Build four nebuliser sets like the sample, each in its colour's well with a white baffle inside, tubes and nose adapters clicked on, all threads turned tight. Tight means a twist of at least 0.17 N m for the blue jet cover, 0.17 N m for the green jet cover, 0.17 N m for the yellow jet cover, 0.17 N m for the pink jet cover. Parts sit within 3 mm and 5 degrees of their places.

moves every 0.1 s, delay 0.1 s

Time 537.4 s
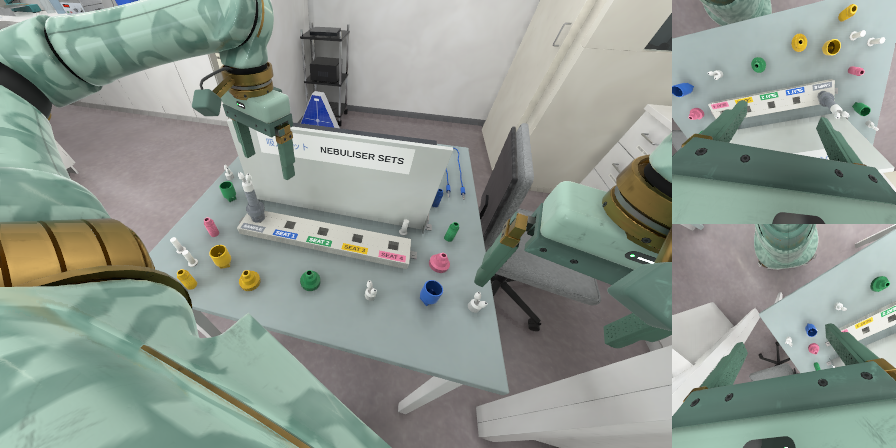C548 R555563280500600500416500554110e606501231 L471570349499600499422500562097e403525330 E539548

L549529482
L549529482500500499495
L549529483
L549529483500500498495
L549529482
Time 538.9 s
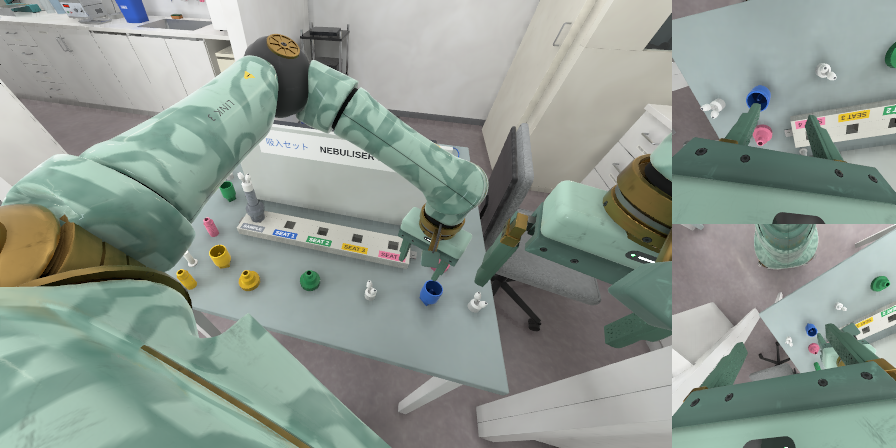C548 R555563280500600500416500554110e606501230 L545615323499600500421499562063e483529342 E539548

L519525493
L507516497
L502506499
L500501500
hold
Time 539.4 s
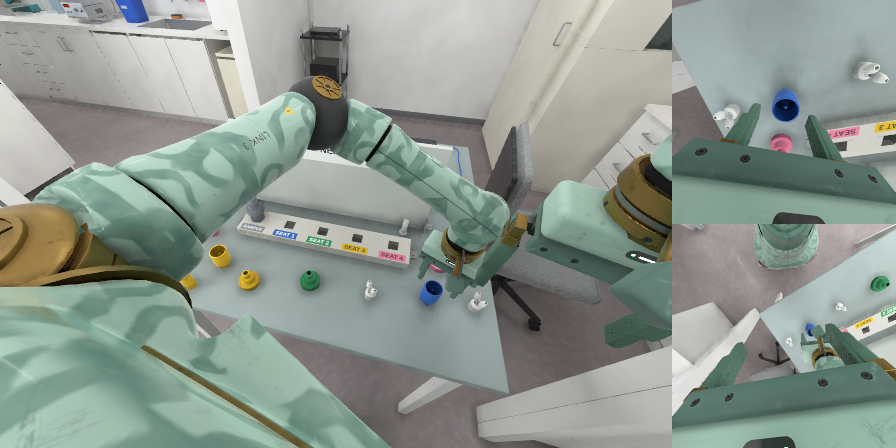C548 R555563280500600500416500554110e606501230 L555625319499600500421500562063e493538337 E539548

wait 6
L499499499
hold
hold
hold
L498504499500501499497
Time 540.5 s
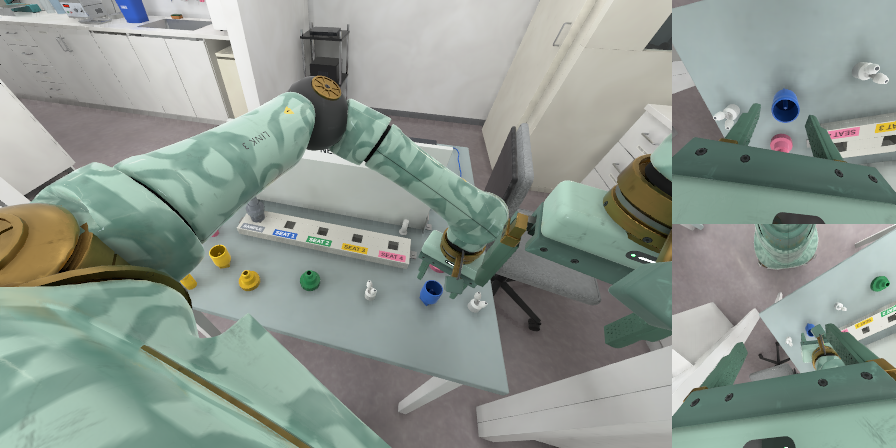C548 R555563280500600500416500554110e606501230 L554625319500600500421500562063e493538337 E539548

L497510499
L497517499500501500494
L499521500
L500518499
L500512500
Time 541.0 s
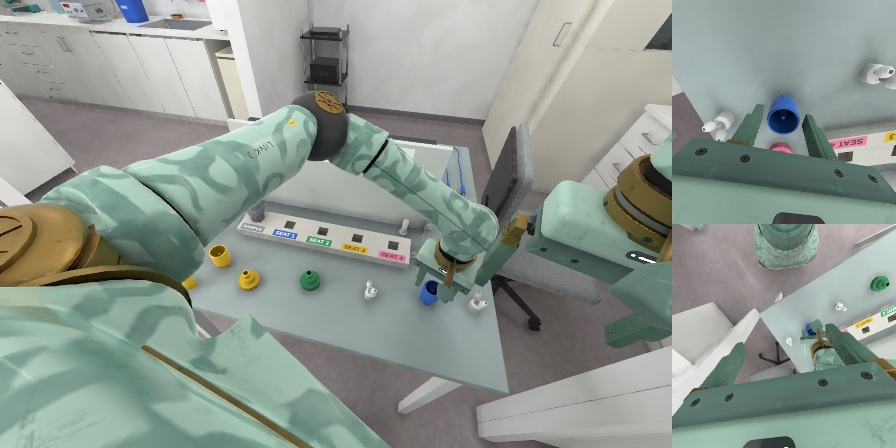C548 R555563280500600500416500554110e606501230 L553633319500600500422500563054e493542337 E539548

hold
L499501500
hold
L500500500500500499483
hold
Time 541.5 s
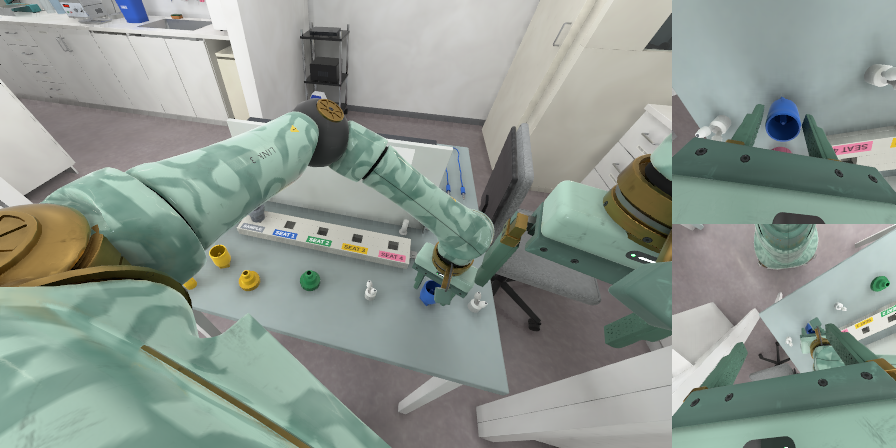C548 R555563280500600500416500554110e606501230 L553635319500600500422500563054e493544337 E539548

hold
hold
L500500499500500500496
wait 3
L499490500
L496481502
L485480509500503500500
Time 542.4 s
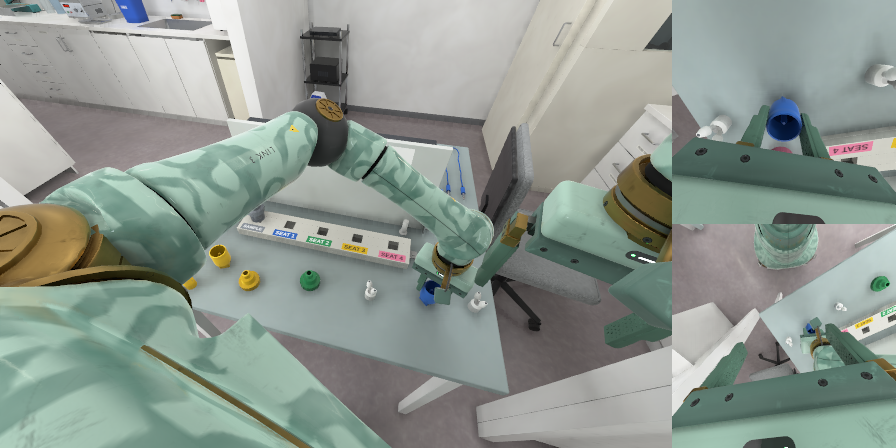C548 R555563280500600500416500554110e606501230 L553634319501600500422501563041e493543337 E539548

L472485516500507501500e474485514
L461491524500510501500e463489517
L455494529500511501500e456492517
L451497530500512501500
L451497530500512501500
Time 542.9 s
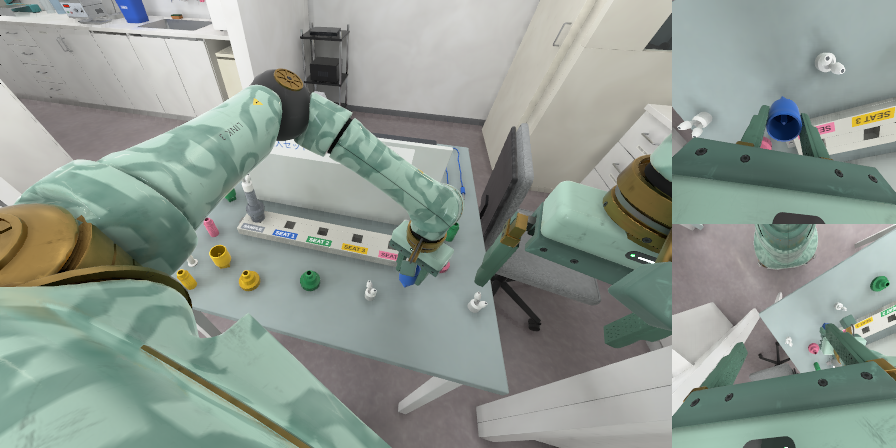C548 R555563280500600500416500554110e606501230 L539627328501600500431500572041e477537344 E539548

L452497530500512500500
L452496529500511501500
L451496529501512501500
L451497530501512501500
L452497530500512501500
